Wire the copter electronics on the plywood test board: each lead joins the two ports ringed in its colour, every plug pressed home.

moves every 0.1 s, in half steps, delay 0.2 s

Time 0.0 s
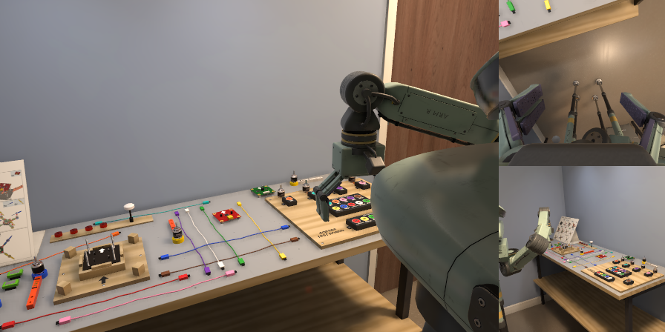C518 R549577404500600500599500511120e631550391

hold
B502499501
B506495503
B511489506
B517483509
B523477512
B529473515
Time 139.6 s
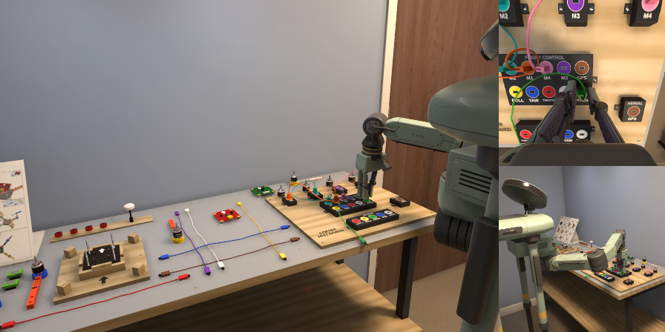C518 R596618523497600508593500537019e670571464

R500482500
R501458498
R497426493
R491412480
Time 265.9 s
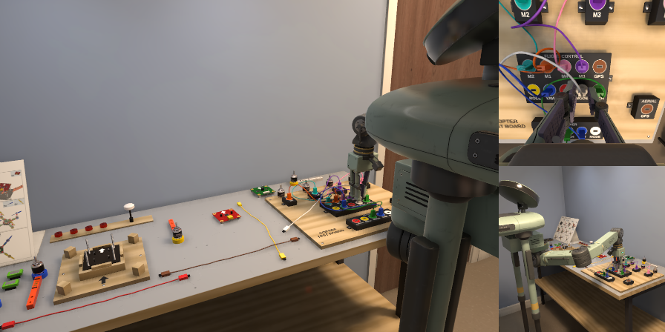C518 R589616520498600506593500537019e646571447

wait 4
R502500501
hold
hold
hold
R500482500
R498460499
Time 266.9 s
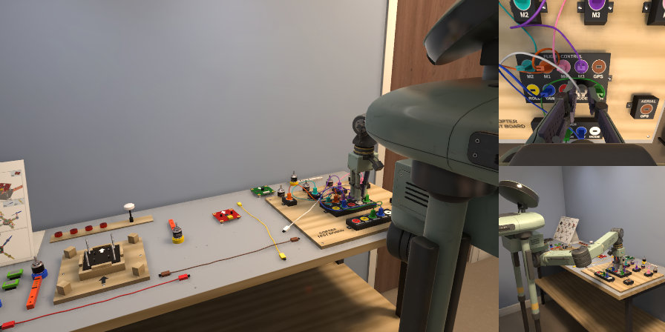C518 R589616520498600506593500537019e646571447

R491432496500504500500
R478416490499512502500
R444426476497530501500
R411450461496548499500
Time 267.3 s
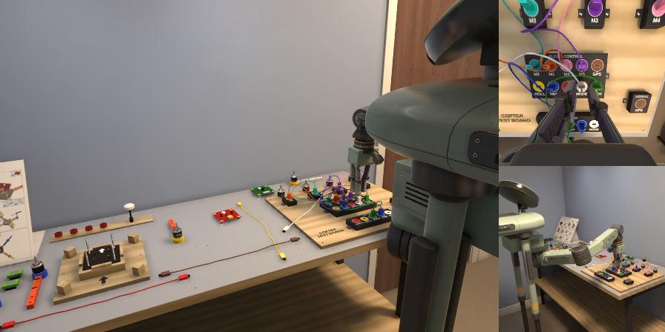C518 R588607519498600506594500535019e644565448

R378476449496562499500e451448528
R367492444496570499500
R367510444496572499500
R375526447497568501500
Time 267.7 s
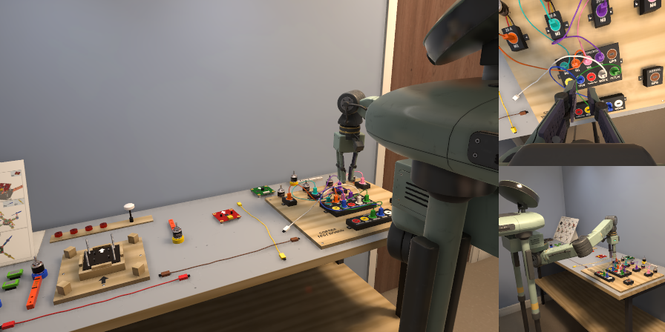C518 R569597511500600504600500501019e635554453

R390548452498560503500
R400566456498554503500e450526544
R408576462496550502500e451538547
R418572465496544502500e452532540
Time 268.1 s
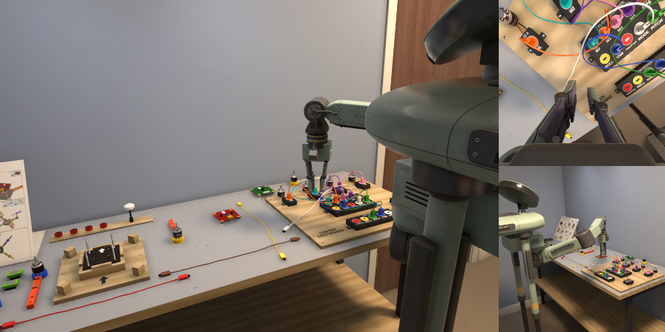C518 R544604500501600502590500456019e623553461

R441552473498532503500e465516525
R465532484501520503500
R483516494501512503500
R491510496499506502500
